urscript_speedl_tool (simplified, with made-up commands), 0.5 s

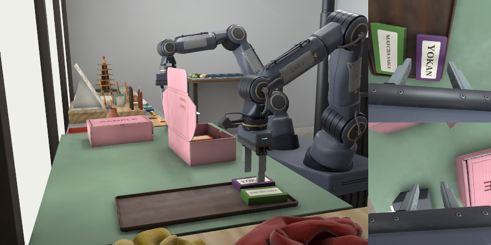R -64 227 1462, 3 100 -8, -98 2 -18, 40. L 178 332 894, 0 100 0, -26 0 97, 68. Base. Camera 377, 0 21 98, 100 2 0

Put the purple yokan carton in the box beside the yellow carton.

right: speedl(in_tool([0.000, 0.000, 0.000, 0.00, 0.00, 0.00]), a=5)
right: rq_move(161)
left: speedl(in_tool([-0.002, 0.001, 0.028, -0.02, 0.00, 0.00]), a=5)
left: rq_move(104)
set_base([0.000, 0.000, 0.000])
